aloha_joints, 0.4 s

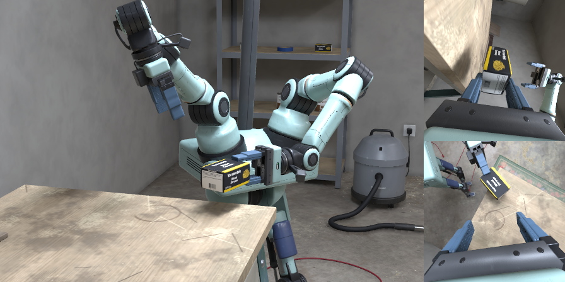R joints 60 31 59 38 -29 112 73, 351 -486 251, 7 32 -94, 99 -11 4, 94. L joints -14 64 23 98 113 45 92, 366 -309 83, 12 -99 2, -1 2 100, 51. Torso joints 329. Camera 1629 -1081 535, -85 47 -25, 49 87 -1
[-0.242, 1.113, 0.402, 1.713, 1.965, 0.782, 1.606, 0.54, 1.040, 0.546, 1.034, 0.668, -0.498, 1.952, 1.275, 1.00, 0.329]

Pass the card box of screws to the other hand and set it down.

[-0.309, 1.159, 0.379, 1.908, 2.506, 0.975, 1.131, 0.44, 1.045, 0.543, 1.034, 0.674, -0.497, 1.949, 1.274, 1.00, 0.329]
